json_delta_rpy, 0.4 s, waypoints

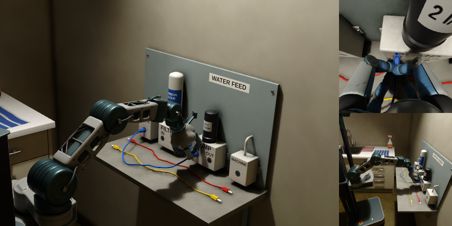R 608 -325 924, 53 -15 -83, -76 -52 -39, 4, tips 0 -11 151, 3 0 147, 0 12 152, -10 0 152. Base. Camera -916 -981 1698, 84 42 -34, 46 -89 4

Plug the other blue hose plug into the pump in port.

{"arm": {"position": {"x": -5.2, "y": 1.9, "z": 4.0}, "rotation": {"roll": 0.1, "pitch": 0.2, "yaw": 0.0}, "grip": 0.01, "thumb": {"thumb_x": 0.0, "thumb_y": -11.1, "thumb_z": 4.0}, "index": {"index_x": 16.1, "index_y": 0.0, "index_z": 7.0}, "middle": {"middle_x": 0.0, "middle_y": 6.0, "middle_z": 1.0}, "ring": {"ring_x": -8.0, "ring_y": 0.0, "ring_z": 1.0}}}
